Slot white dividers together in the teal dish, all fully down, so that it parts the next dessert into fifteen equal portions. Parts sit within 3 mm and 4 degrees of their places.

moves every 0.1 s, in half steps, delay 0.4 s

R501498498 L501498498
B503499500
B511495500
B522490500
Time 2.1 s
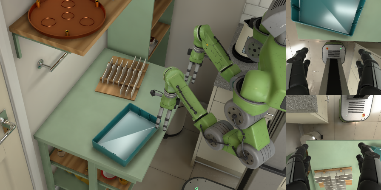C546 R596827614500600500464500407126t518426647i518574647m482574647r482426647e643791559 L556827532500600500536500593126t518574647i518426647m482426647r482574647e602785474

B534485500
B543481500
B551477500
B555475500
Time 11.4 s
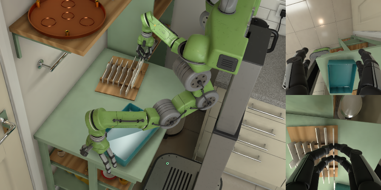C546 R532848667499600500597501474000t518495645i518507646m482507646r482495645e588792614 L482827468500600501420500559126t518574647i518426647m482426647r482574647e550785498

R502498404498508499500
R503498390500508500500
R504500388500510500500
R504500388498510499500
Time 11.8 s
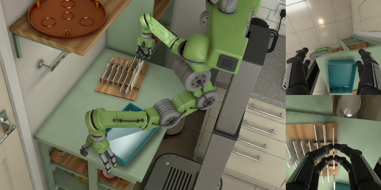C546 R531849660502600500596498472000t518495645i518507646m482507646r482495645e589793611 L482827469500600501420500559126t518574647i518426647m482426647r482574647e550785498

R503500387497510500500
R501500388497508500500
R503500390497508500500
R504500388497510500500
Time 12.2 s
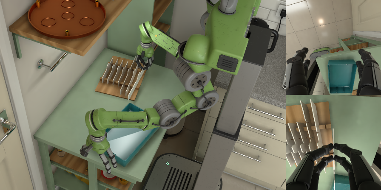C546 R532848638502600501594498466000t518495645i518507646m482507646r482495645e598795601 L482827468500600501420500559126t518574647i518426647m482426647r482574647e550785498

R504500388497510500500
R504500388497510500500e514504501
R503500387497510500500e506504505
R503500387497510500500e496504505
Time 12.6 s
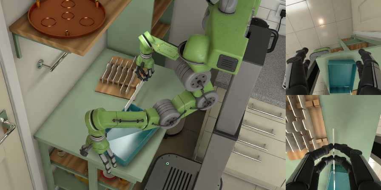C546 R532848615502600500592499460000t518495645i518507646m482507646r482495645e605796598 L482827468500600501420500559126t518574647i518426647m482426647r482574647e550785498

R503500387497510500500
R503500387497510500500
R501500386497508500500
R500502387497508500500r500537472
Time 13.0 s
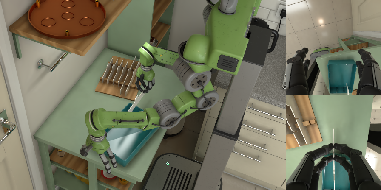C546 R532848592502600501589499454000t518495645i518507646m482507645r482495645e607797598 L482827468500600501420500559126t518574647i518426647m482426647r482574647e550785498

R502506391497510500500
R503504417
R501500446497504500500
R501498476
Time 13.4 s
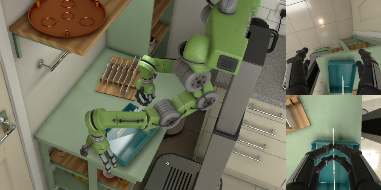C546 R532849569501600500586499448000t518495645i518507646m482507645r482495645e601799597 L482827468500600501420500559126t518574647i518426647m482426647r482574647e550785498

hold
hold
R502500501
hold
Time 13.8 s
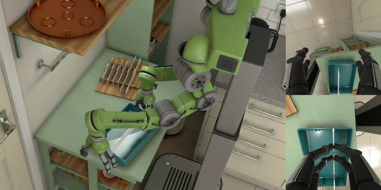C546 R532849556501600500584499445000t518495645i518507646m482507645r482495645e597800594 L482827468500600501420500559126t518574647i518426647m482426647r482574647e550785498

R500506500
R501512498
R503518500497500500500
R503520500
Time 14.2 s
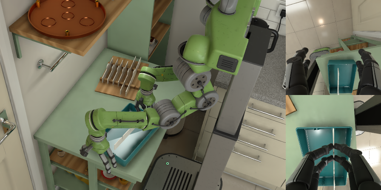C546 R532850556502600499584498445000t518495645i518507646m482507645r482495645e597800594 L482827468500600501420500559126t518574647i518426647m482426647r482574647e550785498

R503522502
R502520501
R502518501
R502518501
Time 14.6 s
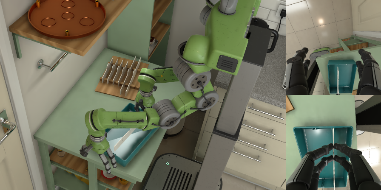C546 R532854555502600498584498445000t518495645i518507646m482507645r482495645e597802594 L482827468500600501420500559126t518574647i518426647m482426647r482574647e550785498

R502520501
R502526501
R504530501
R503532502
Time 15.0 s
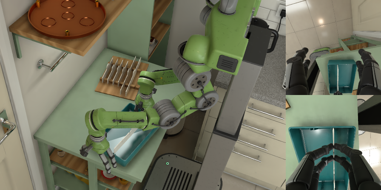C546 R532857556502600498584498445000t518495645i518507646m482507645r482495645e598803594 L482827468500600501420500559126t518574647i518426647m482426647r482574647e550785498

R502528501
R502524501
R503518500
R502512501t500522486i500468479m500468479r500529481
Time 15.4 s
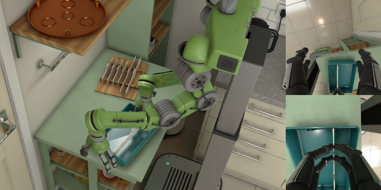C546 R532864556502600498584498445000t518495645i518507646m482507645r482495645e598805595 L482827468500600501420500559126t518574647i518426647m482426647r482574647e550785498

Rt500508496i500488494m500488494r500511495
R503498502t500499500i500500501m500500501r500499500
Rt500499500i500501500m500501500
Rt500499500i500501500m500501500r500499500
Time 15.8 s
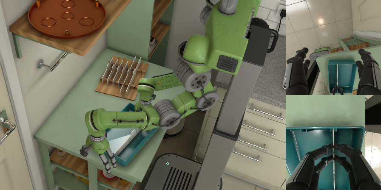C546 R532868555502600498584498445000t518495645i518507646m482507645r482495645e598806595 L482827468500600501420500559126t518574647i518426647m482426647r482574647e550785498

Rt500499499i500502499m500502499r500499499
Rt500498499i500502499m500502499r500498499
hold
Rt500498500i500501500m500501500
Rt500498501i500501501m500501501r500498501
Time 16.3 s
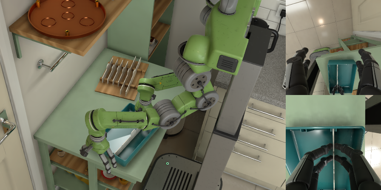C546 R532867556501600498584498445002t518492646i518510646m482509646r482492646e598806595 L482827468500600501420500559126t518574647i518426647m482426647r482574647e550785498

Rt500498501m500501501r500498501
Rt500498501m500501501r500498501
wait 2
R503478502503500502500
R502456504504500505500
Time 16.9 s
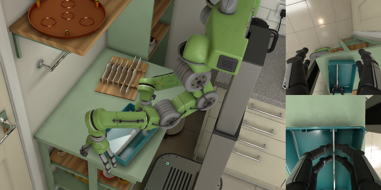C546 R532867556501600498584498445007t518488646i518512646m482512646r482489646e598806595 L482827468500600501420500559126t518574647i518426647m482426647r482574647e550785498

R501444516
R499448534500498500500
R493466570501494498500
R488486599500492500500
R486498615500492500500
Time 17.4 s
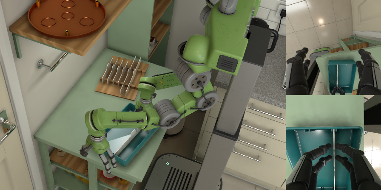C546 R532862556499600500584500445008t518488646i518512646m482512647r482488646e599804595 L482827468500600501420500559126t518574647i518426647m482426647r482574647e550785498

R488500619502490501500
R485500619503490500500
R487500618503490500500
R485500616503492500500
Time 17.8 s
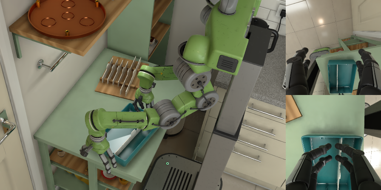C546 R530856571499600499586500449008t518488646i518512646m482512647r482488646e603802598 L482827468500600501420500559126t518574647i518426647m482426647r482574647e550785498

R487500618503492500500
R485500619502490501500
R484498618502490501500e467486510 Le500502500
R484498618503490500500
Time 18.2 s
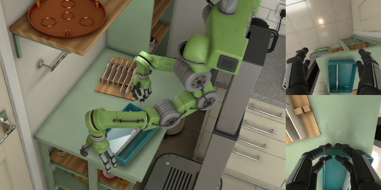C546 R526856598500600499589500455008t518488646i518512646m482512647r482488646e603801598 L482827468500600501420500559126t518574647i518426647m482426647r482574647e550785498

R485498616504490501500
R485500619504490501500
R485498619502490501500
R484498618502492501500
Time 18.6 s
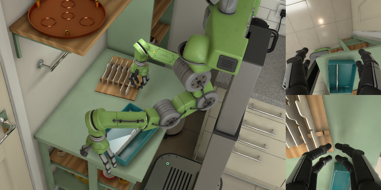C546 R523856622500600499592499461008t518488646i518512646m482512647r482488646e596799600 L482827468500600501420500559126t518574647i518426647m482426647r482574647e550785498

R484500618502492501500
R484500618503490500500
R486498612503490500500
R489496587
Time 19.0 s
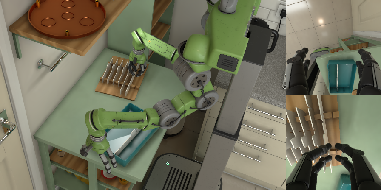C546 R520856643500600499594500467008t518488646i518512646m482512647r482488646e587797608 L482827468500600501420500559126t518574647i518426647m482426647r482574647e550785498

R493496555502496501500
R498498526
hold
hold
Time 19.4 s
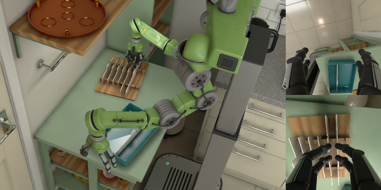C546 R517856667500600500596500473008t518488646i518512646m482512647r482488646e577794620 L482827469500600501420500559126t518574647i518426647m482426647r482574647e550785498

hold
hold
hold
hold
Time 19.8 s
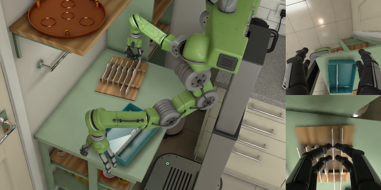C546 R517856672500600500597500474008t518488646i518512646m482512647r482488646e576793622 L482827469500600501420500559126t518574647i518426647m482426647r482574647e550785498

R501500498
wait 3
R500512500
R498528499
R500538497500498500500
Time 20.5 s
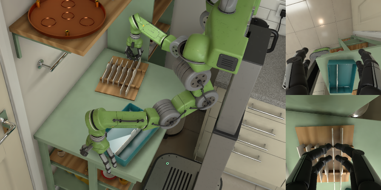C546 R516856671500600500597500474008t518488646i518512646m482512647r482488646e576793622 L482827468500600501420500559126t518574647i518426647m482426647r482574647e550785498

R500538497
R501532498
R501524498t500502500i500498500m500497500r500502500
R502512501t500504500i500495500m500495500r500504500
R502506501t500504500m500495500
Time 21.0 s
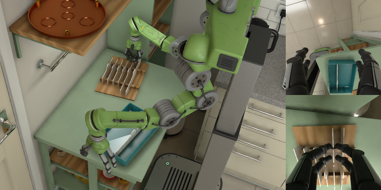C546 R516862671500600500597500475008t518488646i518512646m482512647r482488646e575795622 L482827469500600501420500559126t518574647i518426647m482426647r482574647e550785498

Rt500504500i500495500m500495500r500504500
Rt500500501i500498500m500499500r500504500
Rt500510495i500484492m500484492r500515493
Rt500522487i500469480m500468479r500530481
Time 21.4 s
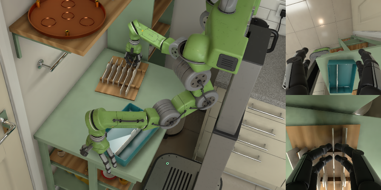C546 R516866671500600500597500475003t518491646i518509647m482509647r482490646e575796622 L482827468500600501420500559126t518574647i518426647m482426647r482574647e550785498

Rt500530479i500459468m500458467r500540468
Rt500528481m500460469r500539470
R501492498i500461470r500538471
R501484498
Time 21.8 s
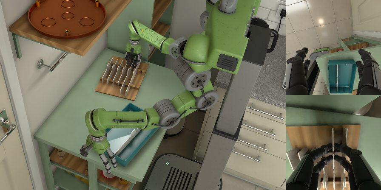C546 R516866671500600500597500475000t518493646i518507646m482507646r482493646e575796622 L482827468500600501420500559126t518574647i518426647m482426647r482574647e550785498

R501478498
R503472500
R503462500
R503450500
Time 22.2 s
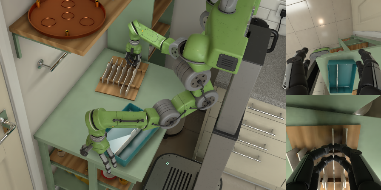C546 R516866671500600500597500475000t518494645i518506645m482506646r482494645e575796622 L482827469500600501420500559126t518574647i518426647m482426647r482574647e550785498

R501446498
R501448498
R501456498
R502468501
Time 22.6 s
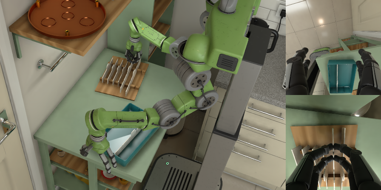C546 R516859671500600501597500475000t518494645i518506646m482506646r482494645e576794621 L482827469500600501420500559126t518574647i518426647m482426647r482574647e550785498

R502482501
hold
hold
hold
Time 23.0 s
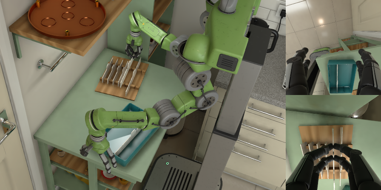C546 R516850671500600501597500475000t518494645i518506646m482506646r482494645e575791621 L482827468500600501420500559126t518574647i518426647m482426647r482574647e550785498

R501500486500502497500
R501500466498504496500
R502498434498506496500
R505498411498508499500
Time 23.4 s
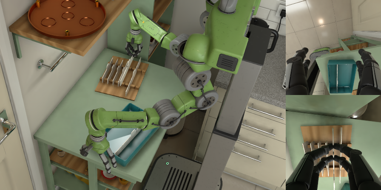C546 R516848671500600500597500475000t518494645i518506646m482506646r482494645e575791622 L482827469500600501420500559126t518574647i518426647m482426647r482574647e550785498

R507498395500508500500
R506500392500510500500
R505500394498510499500
R505500394497510500500
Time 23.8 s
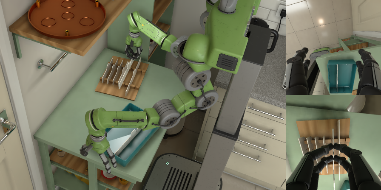C546 R516848660502600500596498471000t518494645i518506646m482506646r482494645e578792616 L482827469500600501420500559126t518574647i518426647m482426647r482574647e550785498

R505500394497508500500
R505500394497510500500
R505500394497510500500
R505500391497510500500
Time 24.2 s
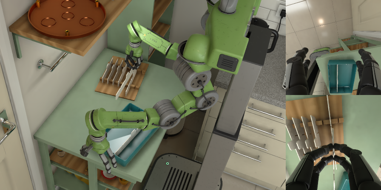C546 R517848637502600500593498465000t518494645i518506646m482506646r482494645e585795606 L482827468500600501420500559126t518574647i518426647m482426647r482574647e550785498

R505500391497508500500
R505498394497508500500
R504500395498510499500
R505500394498510499500
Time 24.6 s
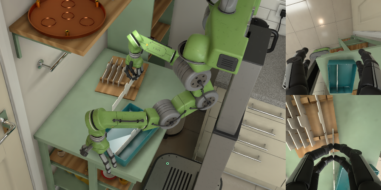C546 R517849615502600500591498458000t518494645i518506645m482506646r482494645e591797600 L482827468500600501420500559126t518574647i518426647m482426647r482574647e550785498

R502498394497510500500
R503500392497510500500
R503502392497510500500
R505506396499508502500
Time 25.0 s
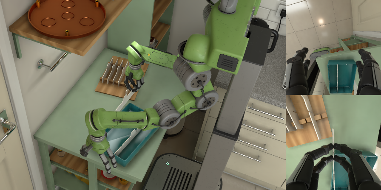C546 R518849590502600500587498452000t518494645i518506645m482506646r482494645e592799597 L482827468500600501420500559126t518574647i518426647m482426647r482574647e550785498

R505504421499506502500
R503500450497504500500
R501498478
hold
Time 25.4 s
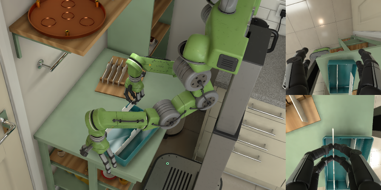C546 R518849571502600500584498446000t518494645i518506645m482506646r482494645e590800594 L482827468500600501420500559126t518574647i518426647m482426647r482574647e550785498

R502500501
hold
R502500501499500502500
R503506502
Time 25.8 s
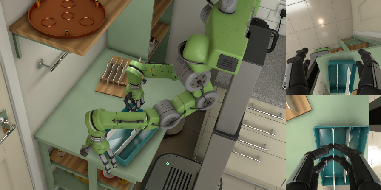C546 R518850564502600499583498445000t518494645i518506645m482506646r482494645e588801592 L482827468500600501420500559126t518574647i518426647m482426647r482574647e550785498

R505512504
R502518504
R502520504
R503520502
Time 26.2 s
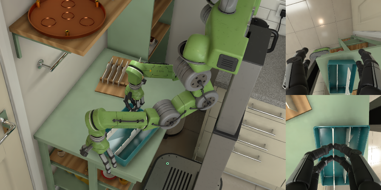C546 R518850564502600499583498445000t518494645i518506645m482506646r482494645e588801592 L482827468500600501420500559126t518574647i518426647m482426647r482574647e550785498

R502518501499500502500
R503518500
R502518501
R502522501
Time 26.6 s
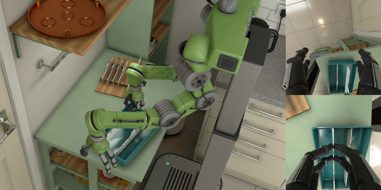C546 R519854565502600499583498445000t518494645i518506645m482506646r482494645e589803592 L482827468500600501420500559126t518574647i518426647m482426647r482574647e550785498

R503528502
R502530501
R502530501
R502528501
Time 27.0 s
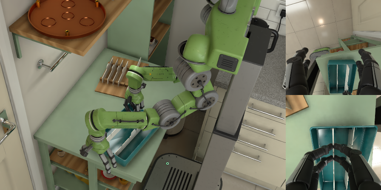C546 R519859565502600498583498445000t518494645i518506645m482506646r482494645e589804593 L482827468500600501420500559126t518574647i518426647m482426647r482574647e550785498

R503524502
R503518502
R502512501t500521488i500468479m500468479r500531480
Rt500507497i500488495m500488495r500512495
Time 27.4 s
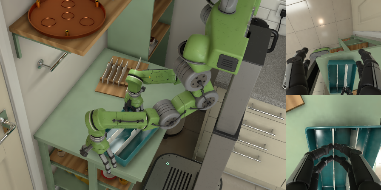C546 R519865565502600498583498445000t518494645i518506645m482506646r482494645e590806593 L482827468500600501420500559126t518574647i518426647m482426647r482574647e550785498

R503500502t500499500i500500501m500501500r500499500
Rt500499500i500501500r500499500
R502500501t500499499i500501499m500501499r500499499
Rt500498499i500501499m500501499r500499499
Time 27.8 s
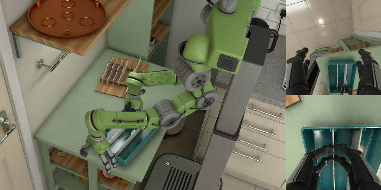C546 R519867565501600498583498445000t519494645i518507646m482506646r482494645e590806593 L482827468500600501420500559126t518574647i518426647m482426647r482574647e550785498

hold
Rt500499500i500501500m500501500r500499500
hold
R503498502t500501500
hold
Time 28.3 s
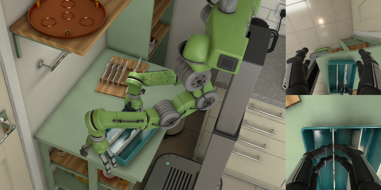C546 R518868565501600498583498445002t519491645i518509646m482509646r482491645e590806593 L482827468500600501420500559126t518574647i518426647m482426647r482574647e550785498

R503498502t500499501i500501500m500502500r500498501
Rt500498501i500502500
Rt500497501r500498501
Rt500498501m500501501r500498501
R503488500502500501500i500501501m500501501
R503466500503500502500
R501450508502500504500
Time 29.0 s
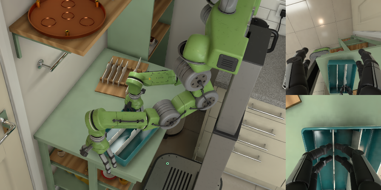C546 R519867565501600498583498445006t519489646i518511646m482511646r482489646e590806593 L482827468500600501420500559126t518574647i518426647m482426647r482574647e550785498

R499446524500498503500
R496458552500496500500
R492478584501492498500
R489494607501490498500
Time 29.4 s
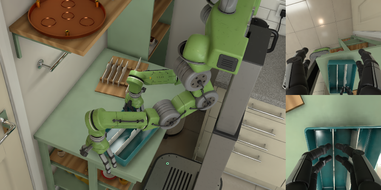C546 R519862565500600499583500445009t519488647i518513647m482512647r482488647e591805593 L482827468500600501420500559126t518574647i518426647m482426647r482574647e550785498

R487500613500490500500
R489500614502490501500
R489500614503488500500
R487498613503488500500
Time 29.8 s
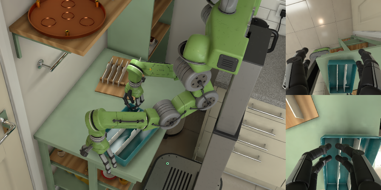C546 R517856580500600499586500449009t519488647i518513647m482512647r482488647e592803596 L482827468500600501420500559126t518574647i518426647m482426647r482574647e550785498

R486498615502490501500
R488500616502490501500
R488500616503490500500
R487498613503490500500
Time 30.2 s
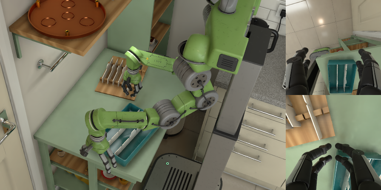C546 R514856604500600499590499456009t519488647i518513647m482512647r482488647e590802599 L482827468500600501420500559126t518574647i518426647m482426647r482574647e550785498

R487498613502488501500
R486498615502488501500
R486500615503490500500
R487498613503490500500
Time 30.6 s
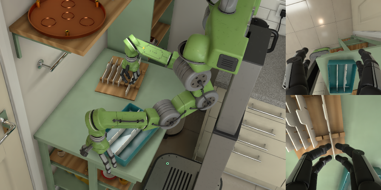C546 R511856627500600499593499462009t519488647i518513647m482512647r482488647e584800604 L482827468500600501420500559126t518574647i518426647m482426647r482574647e550785498

R487498613502490501500
R489498597502492501500
R494498568502494501500
R497498538
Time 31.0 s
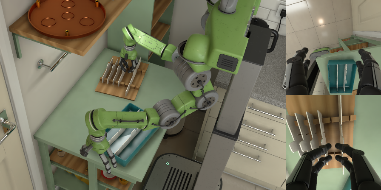C546 R508856651501600499595499470009t519488647i518513647m482512647r482488647e575797614 L482827468500600501420500559126t518574647i518426647m482426647r482574647e550785498

hold
R502498501
hold
hold
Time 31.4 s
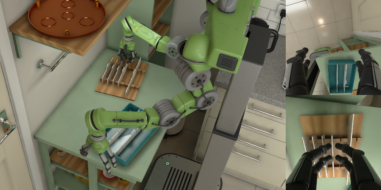C546 R506856666500600499597500474008t519488647i518513647m482512647r482488647e570794622 L482827469500600501420500559126t518574647i518426647m482426647r482574647e550785498

hold
hold
R501500498
hold
